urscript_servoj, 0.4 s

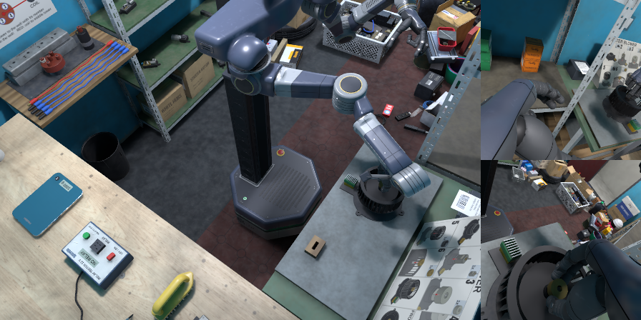R joints -10 90 97 39 -74 -116 -143, 560 -204 1024, 0 0 -100, -47 88 0, 21, tips 15 27 124, 24 62 125, 6 64 125, -10 41 65, -21 39 58. L joints 78 43 -40 112 93 -94 32, 403 248 1156, -2 -82 -57, -100 2 1, 80, tips 15 1 125, 24 -94 125, 6 -94 125, -10 -40 66, -21 -39 59. Torso joints 640. Base. Camera 635 -886 2060, -40 41 -82, 80 59 -10
servoj([-0.1795, 1.5624, 1.6997, 0.6838, -1.2927, -2.0165, -2.4963]) # right
rq_move(198) # right
set_thumb([0.015, 0.027, 0.124]) # right
set_index([0.024, 0.062, 0.125]) # right
set_middle([0.006, 0.064, 0.125]) # right
set_ring([-0.010, 0.041, 0.065]) # right
set_little([-0.021, 0.039, 0.058]) # right
servoj([1.3595, 0.7421, -0.6978, 1.9509, 1.6188, -1.6407, 0.5589]) # left
rq_move(42) # left
set_thumb([0.015, 0.001, 0.125]) # left
set_index([0.024, -0.094, 0.125]) # left
set_middle([0.006, -0.094, 0.125]) # left
set_ring([-0.010, -0.040, 0.066]) # left
set_little([-0.021, -0.039, 0.059]) # left
set_torso([0.640])
set_base([0.000, 0.000, 0.0000])

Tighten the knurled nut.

servoj([-0.2512, 1.6214, 1.7609, 0.9255, -1.2642, -1.9075, -2.3130]) # right
rq_move(240) # right
set_thumb([0.016, 0.040, 0.121]) # right
set_index([0.022, 0.057, 0.123]) # right
set_middle([0.006, 0.058, 0.123]) # right
set_ring([-0.010, 0.041, 0.060]) # right
set_little([-0.020, 0.040, 0.055]) # right
servoj([1.3513, 0.7680, -0.6861, 1.9494, 1.6341, -1.6399, 0.5810]) # left
set_thumb([0.015, 0.001, 0.124]) # left
set_middle([0.006, -0.095, 0.125]) # left
set_torso([0.632])
set_base([0.000, 0.000, 0.0001])
